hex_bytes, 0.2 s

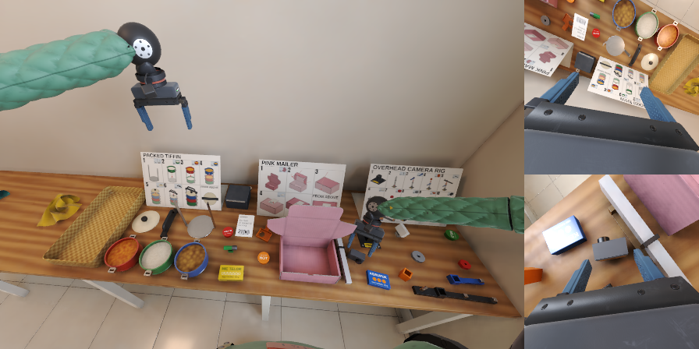R 428 819 380, -25 85 -47, -88 0 47, 76. L -288 300 534, 0 100 0, -100 0 -7, 110. Base. Camera 865, 0 69 72, 100 0 0

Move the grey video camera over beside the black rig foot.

8058018968008008004F28047FE7FE800800800000800800800
